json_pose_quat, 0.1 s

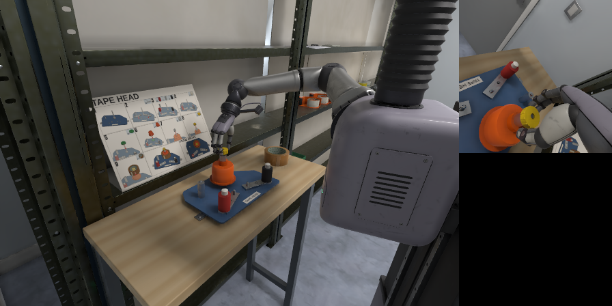R 433 -252 1044, -1 -2 -100, 23 97 -2, 35, tips 12 15 104, 20 63 106, 5 63 106, -8 34 55. Base. Camera 148 439 1370, 33 -85 -41, -93 -37 2
{"arm": {"position": [0.433, -0.252, 1.044], "rotation": [0.003, -0.117, -0.993, 0.009], "gripper": 0.035, "thumb": [0.012, 0.015, 0.104], "index": [0.020, 0.063, 0.106], "middle": [0.005, 0.063, 0.106], "ring": [-0.008, 0.034, 0.055]}, "base": [0.000, 0.000, 0.000]}

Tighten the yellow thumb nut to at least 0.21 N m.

{"arm": {"position": [0.435, -0.249, 1.045], "rotation": [-0.003, 0.209, -0.978, 0.000], "thumb": [0.012, 0.015, 0.105], "middle": [0.005, 0.063, 0.105]}}
